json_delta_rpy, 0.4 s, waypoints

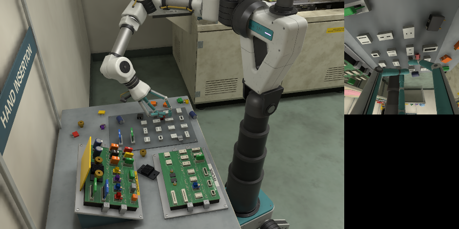R 319 -221 50, -49 25 -83, -75 -61 26, 38, tips 0 19 187, 24 15 200, -25 15 199. Base. Camera 758 748 892, -35 -71 -61, -89 45 -1

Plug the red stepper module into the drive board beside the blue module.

{"arm": {"position": {"x": 2.4, "y": -30.7, "z": -2.6}, "rotation": {"roll": -19.8, "pitch": 7.7, "yaw": -22.4}, "thumb": {"thumb_x": 0.0, "thumb_y": 0.2, "thumb_z": -0.1}, "index": {"index_x": 0.2, "index_y": 0.3, "index_z": -0.4}, "middle": {"middle_x": -0.1, "middle_y": 0.0, "middle_z": -0.1}}}
